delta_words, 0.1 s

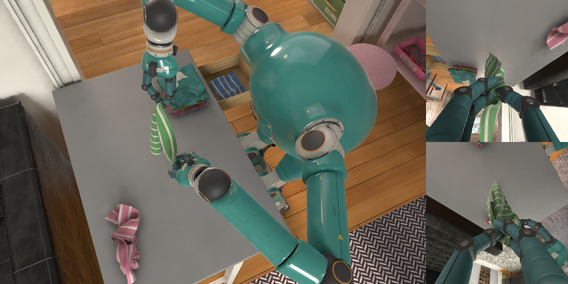R -130 713 530, -11 96 -27, 94 1 -35, 0, tips 0 3 142, 12 1 147, -12 6 148. L -79 833 408, -40 71 57, -81 1 -58, 0, tips 0 3 146, 12 -5 147, -12 -4 148. Base. Camera 1740, 2 87 50, 100 -2 0

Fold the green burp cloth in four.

R right 7 down 9 away 8 tipaway 2 ccw 8 tipright 1t500517489i500480489m500478488 L right 14 up 6 near 1 tipnear 6 cw 2 tipright 4t500474483i500520490m500522487 B500500500
